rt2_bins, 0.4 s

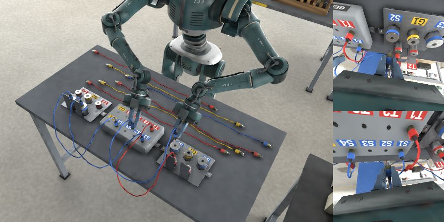R 601 49 129, 61 19 -77, -30 95 -1, 16. L 535 232 130, 63 -7 -77, 12 99 1, 16. Base. Camera 1171 571 1069, -57 -35 -74, -55 83 3

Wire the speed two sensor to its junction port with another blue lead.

0 129 128 114 128 128 128 255 126 128 113 128 128 128 255 128 128 128
